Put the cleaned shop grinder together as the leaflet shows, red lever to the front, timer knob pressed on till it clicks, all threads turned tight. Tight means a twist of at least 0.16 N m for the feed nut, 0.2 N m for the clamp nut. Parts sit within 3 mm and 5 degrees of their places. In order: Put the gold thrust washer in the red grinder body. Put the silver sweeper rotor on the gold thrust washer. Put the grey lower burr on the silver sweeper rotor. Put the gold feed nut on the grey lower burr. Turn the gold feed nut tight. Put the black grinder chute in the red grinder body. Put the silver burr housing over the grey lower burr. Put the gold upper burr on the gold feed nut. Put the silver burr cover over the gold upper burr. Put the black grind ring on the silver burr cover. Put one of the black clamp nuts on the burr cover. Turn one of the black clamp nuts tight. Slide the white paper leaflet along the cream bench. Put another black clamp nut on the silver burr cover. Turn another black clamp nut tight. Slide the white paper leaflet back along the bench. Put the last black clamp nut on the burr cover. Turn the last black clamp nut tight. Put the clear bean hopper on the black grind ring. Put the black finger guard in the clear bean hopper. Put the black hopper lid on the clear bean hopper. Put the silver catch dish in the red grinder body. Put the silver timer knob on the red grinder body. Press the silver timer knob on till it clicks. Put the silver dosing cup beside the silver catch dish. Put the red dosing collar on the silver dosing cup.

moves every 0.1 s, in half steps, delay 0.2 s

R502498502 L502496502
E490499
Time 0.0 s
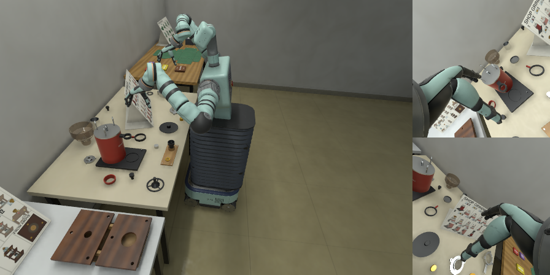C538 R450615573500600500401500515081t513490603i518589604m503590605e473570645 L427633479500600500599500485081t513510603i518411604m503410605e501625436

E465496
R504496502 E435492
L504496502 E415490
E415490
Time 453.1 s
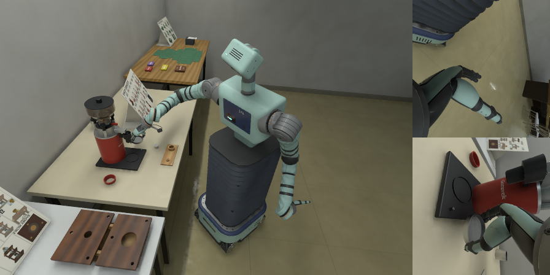C538 R412708504473590533423500436064t513503605i517581607m503579605e467673573 L655761439598493520506419442081t513510603i518411604m503410605e624696465

R546510411500494500500
R522508437498496499500
R496504468
R492500488
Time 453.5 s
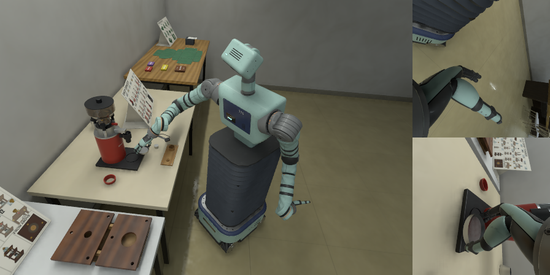C538 R422711484471591531427500432064t512503605i518581607m504579605e466682558 L655761439598493520506419442081t513510603i518411604m503410605e624696465

R498498499500498500500
hold
hold
R486498492
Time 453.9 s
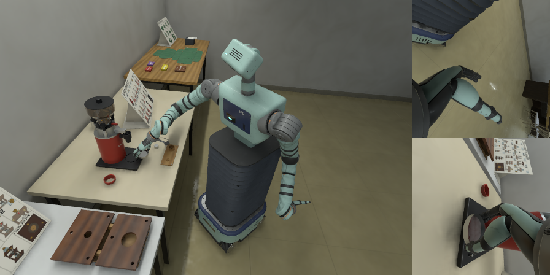C538 R421711482471591531427500431064t512503605i518581607m504579605e465682556 L655761439598493520506419442081t513510603i518411604m503410605e625696465

R476500484
R507498488
R536498496
R507500503
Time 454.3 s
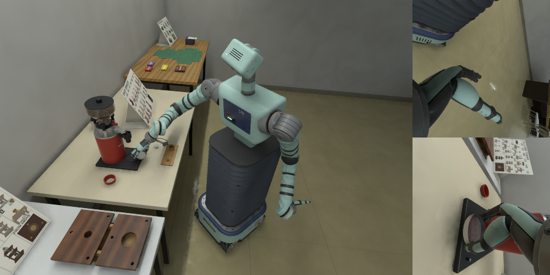C538 R418712480471591531427501431064t512503605i518581607m504579605e464683554 L655761439598493520506419442081t513510603i518411604m503410605e625696465

R463504506
R440506508
R439506507e476476501
R448502506
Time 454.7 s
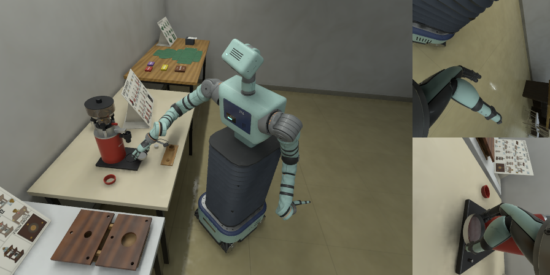C538 R416713480471591531427500431064t512503605i518581607m504579605e463681554 L655761439598493520506419442081t513510603i518411604m503410605e625696465

R461500505t501516500i499495501
R479498504
hold
hold
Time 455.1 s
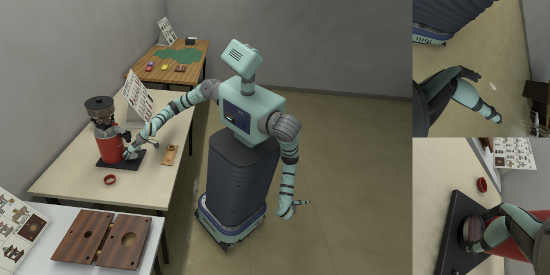C538 R405715481472591531427501431064t512503605i517581607m504579605e460678553 L655761439598493520506418442081t513510603i518411604m503410605e625696465

hold
R500504504497500503500
R499510508
R500514506497498501500
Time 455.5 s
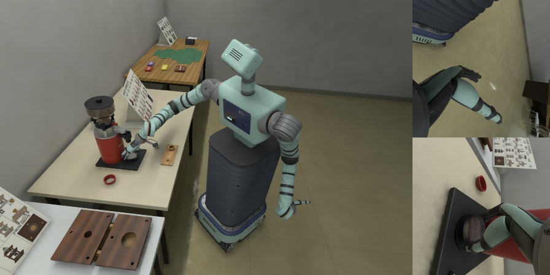C538 R405715482470591530427499431064t513503605i517581607m504579605e460678554 L655761439598493520506419442081t513510603i518411604m503410605e625696465

R501514503
hold
hold
R502500501
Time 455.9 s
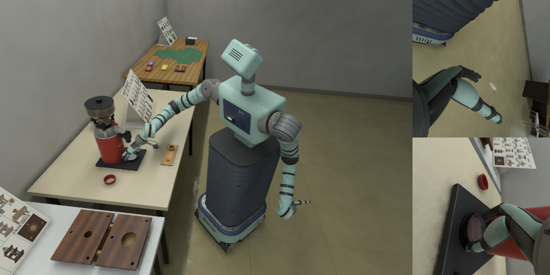C538 R405718482470591528428498431064t513503605i517581607m503579605e461678555 L655761439598493520506419442081t513510603i518411604m503410605e625696465

hold
Rt500512500i500496501m501493500
Rt500504500i500499500m500498500
Rt500499500i500501500m500501500
Rt500499500i500501500m500501500
Rt500499500i500501500m500502500
Rt500498500i500501500m500503500
Rt501496500m500504500
hold
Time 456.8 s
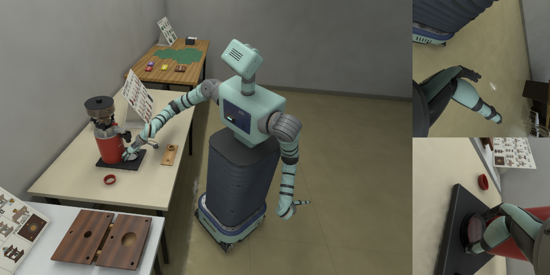C538 R405718482470591529428498431069t512500605i517583606m503581605e461679555 L655761439598493520506419442081t513510603i518411604m503410605e624696465

Rt501497500
Rt500499500
R504494500t500501500
R520478499
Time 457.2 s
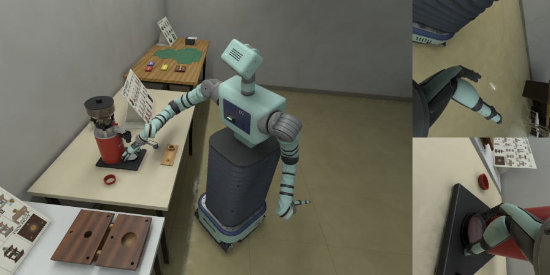C538 R405718483470591529428498431075t513496605i517583606m503584605e461679555 L655761439598493520506419442081t513510603i518411604m503410605e625696465

R538458496t500500501
R557442493t500497500i500502499m500501500
R565436494500498500500t500496500i501504499
R550454505495488496500i501505499
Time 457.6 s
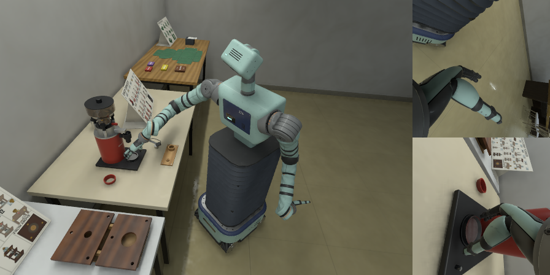C538 R412711482470591528428498431075t513496605i517583606m503584605e462679557 L655761439598493520506419442081t513510603i518411604m503410605e625696465

R530480517493474491500i501504499
R518494525494468489500i500501500
R515500528493468486500
R515500528493466486500
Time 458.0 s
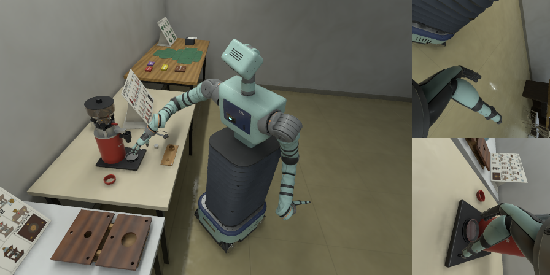C538 R420705484470593520440498420080t513494604i518586605m503585605e463674566 L655761439598493520506419442081t513510603i518411604m503410605e625696465

R516500528495466487500
R516500528495468487500
R516500530495468487500
R517500533495468485500
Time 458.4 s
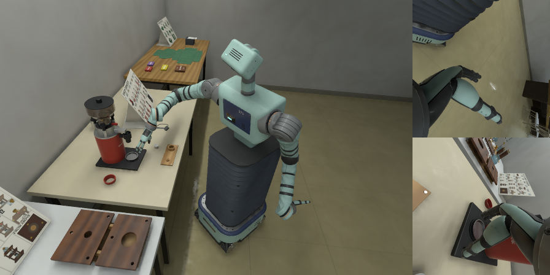C538 R424706490477597509463499407080t513493604i518586605m503585605e465665577 L655761439598493520506419442081t513510603i518411604m503410605e624696465

R518500536497468486500
R520502536497466486500
R521502539497466486500
R524502542500468485500
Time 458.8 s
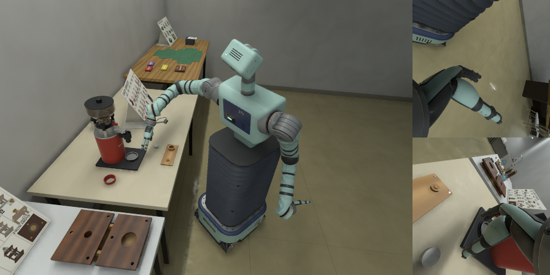C538 R428707498486599501487500401080t513493604i518586605m503585605e467655585 L655761439598493520506419442081t513510603i518411604m503410605e624696465

R527504546502468486500
R528506548502468486500
R527512546503472488500
R518526529503482493500
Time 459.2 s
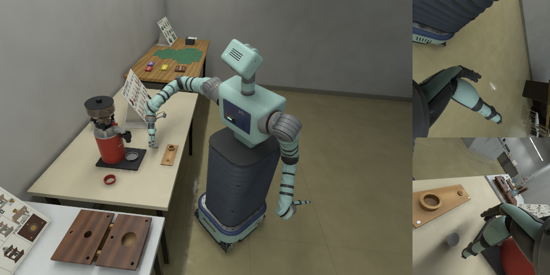C538 R433709508496600499512500401080t513493604i518586605m503585605e470651589 L655761439598493520506418442081t513510603i518411604m503410605e624696465

R509536510
R504524502
R501506498
hold
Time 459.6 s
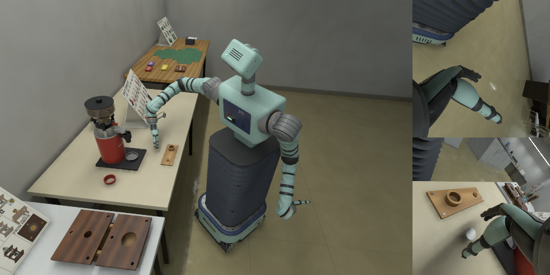C538 R435715511500600500520500402080t513493604i518586605m503585605e471654589 L655761439598493520506418442081t513510603i518411604m503410605e624696465

hold
R504474502500500500500t500503500i500499500m500497500
R504458502t500509500i500493500m500492500
R503488499t500512500i500489500m500488500
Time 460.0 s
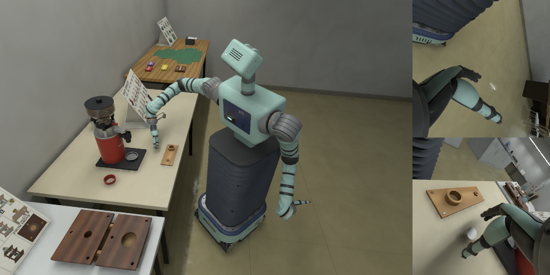C538 R435713512500600500520500402079t513494605i518585605m503585605e471653590 L655761439598493520506418442081t513510603i518411604m503410605e624696465

R502526501t500511500i500489500m500488500
R502524501t500511500i500490500m500488500
Rt500505500i500490500m500495500
Rt500504500i500497500m500495500
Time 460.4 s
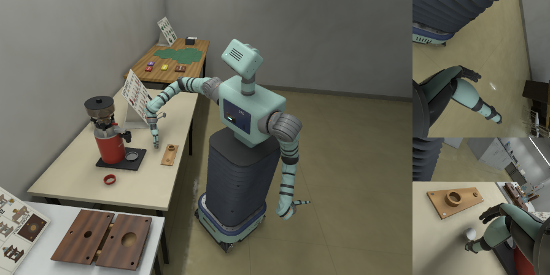C538 R435715512500600500520500402052t513507605i517573606m503571605e471654589 L655761439598493520506418442081t513510603i518411604m503410605e624696465

R503496499t500504500i500496500m500497500
hold
Rt500504499i500495499
R500498500t500501500i500498500
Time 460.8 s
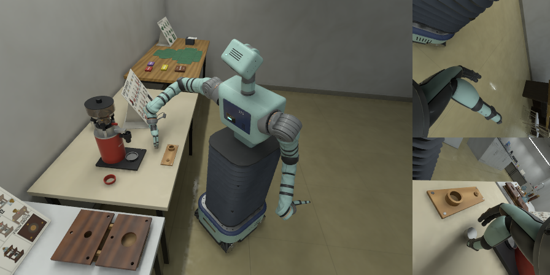C538 R436715511500600500520500402042t513512605i517567606m503566605e471654589 L655761439598493520506418442081t513510603i518411604m503410605e624696465

R498510499
R499522497
R501526498
R500524500
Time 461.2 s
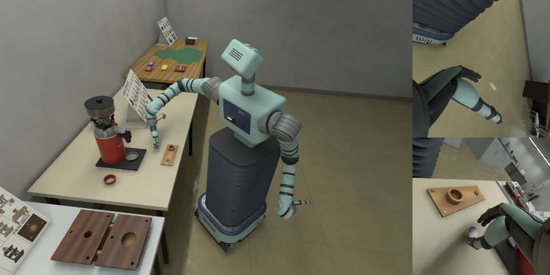C538 R435718511500600500520500402039t513513605i517565606m503566605e471656588 L655761439598493520506418442081t513510603i518411604m503410605e624696465

R500512500
R503500499
hold
hold
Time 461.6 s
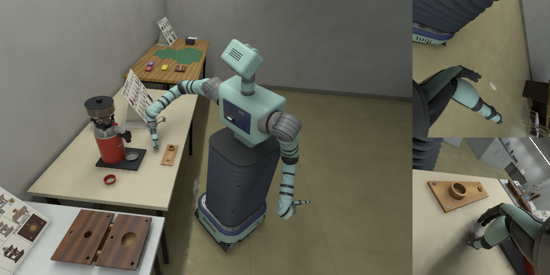C538 R435722511500600500520500402040t513513605i517565606m503566605e472659587 L655761439598493520506418442081t513510603i518411604m503410605e624696465

Rt500503500i500496500m500497500
Rt500505500i500494500m500495500
Rt500505500i500494500m500495500
Rt500505500i500493500m500495500
Rt500505500i500493500m500495500
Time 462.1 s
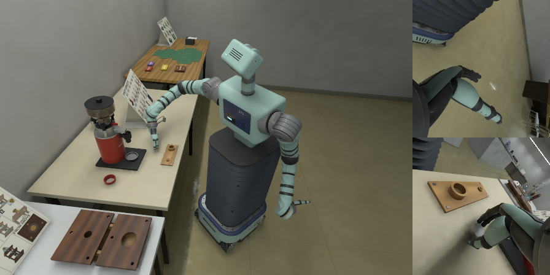C538 R435722511500600500520500402033t513516605i517561606m503562605e472659587 L655761439598493520506418442081t513510603i518411604m503410605e624696465

Rt500505500i500493500m500495500
Rt500500499i500498500m500495500
Ri500499499m500495500
Rm500494500
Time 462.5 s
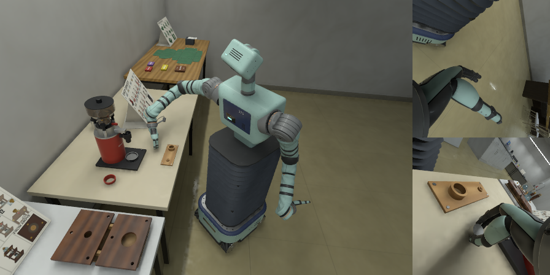C538 R435722511500600500520500402024t513519605i517555606m503556605e472659587 L655761439598493520506418442081t513510603i518411604m503410605e624696465

Rt500502500i500496499m500499500
Rt501512498i500491498m500498499
Rt501520495i500486496m500496497
Rt502522494i499486495m500495497
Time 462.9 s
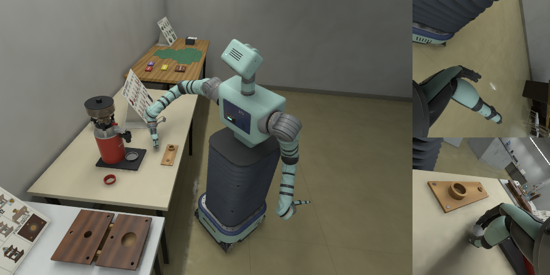C538 R435722511500600500520500402024t513517604i518554605m503553606e472659587 L655761439598493520506418442081t513510603i518411604m503410605e624696465

Ri499486495m501494497
R502492501t502521494i499485495
R502474501
R497454497t503522494
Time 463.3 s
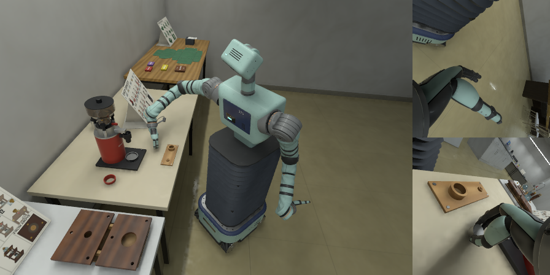C538 R435722511500600500520500402021t512520604i518553605m503553605e472659588 L655761439598493520506418442081t513510603i518411604m503410605e624696465

R477448482500508500500
R455448466500516500500t503523493i498484494
R442450457500520500500
R437452454500520500500t503524492
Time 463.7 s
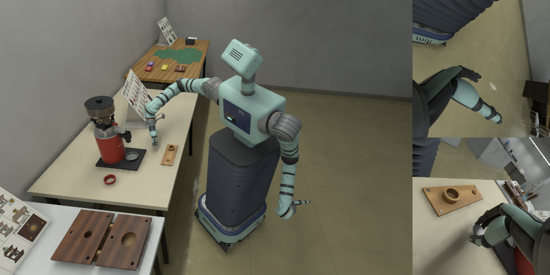C538 R431713509500600500516500401021t512520604i519553606m504553605e467653586 L655761439598493520506418442081t513510603i518411604m503410605e624696465

R440460458500520500500m500493498
R450474464499518502500
R472502478499510502500
R494524493
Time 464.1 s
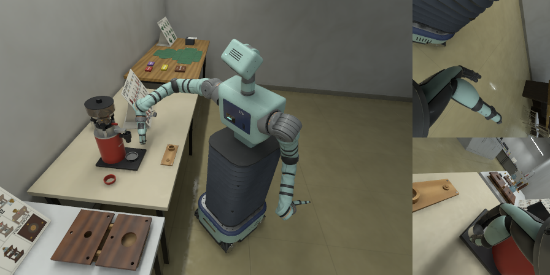C538 R417704499501600501500501400021t512520604i517553606m504553605e459653577 L655761439598493520506419442081t513510603i518411604m503410605e624696465

R502520501
hold
hold
hold
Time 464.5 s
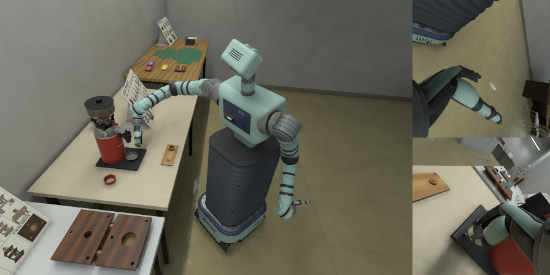C538 R415708497500600500498500400021t512520604i517553606m503553605e459656576 L655761439598493520506418442081t513510603i518411604m503410605e625696465

R506506500496500500500
R509514499494500500500
R506514500
R504514502498500499500
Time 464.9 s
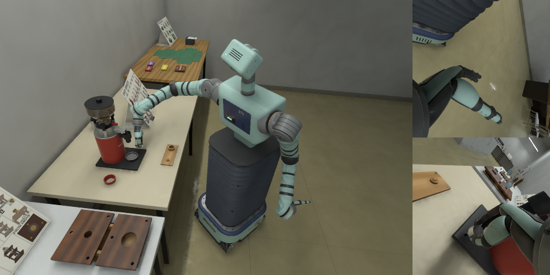C538 R416710497500600498498498400021t512520604i517553606m503553605e460658576 L655761439598493520506419442081t513510603i518411604m503410605e624696465

R503516499
R503516499
R503516499
R502518501
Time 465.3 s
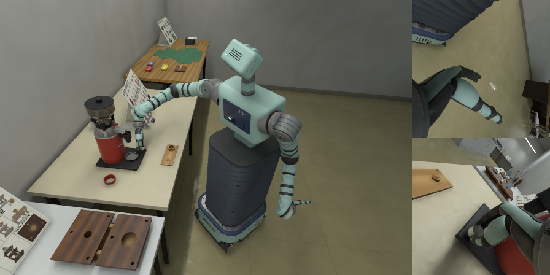C538 R416714497501600497498497400021t512520604i517553606m503553605e461660575 L655761439598493520506418442081t513510603i518411604m503410605e624696465

R502512501
hold
Rt504523493i499482493
hold
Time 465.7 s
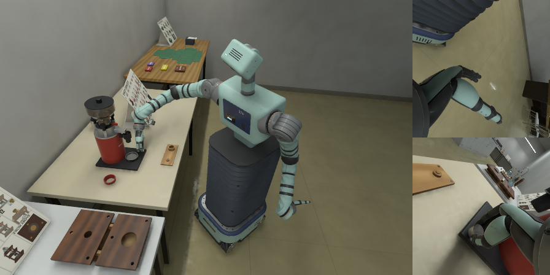C538 R416717497501600497498497400021t512520604i517553606m503553605e461662575 L655761439598493520506419442081t513510603i518411604m503410605e624696465

Rt503518495i500486495m500495497
Rt500506499i501495499m500498499
Rt499500500i501500500m500501500
Rt499499500i500501500m500502501
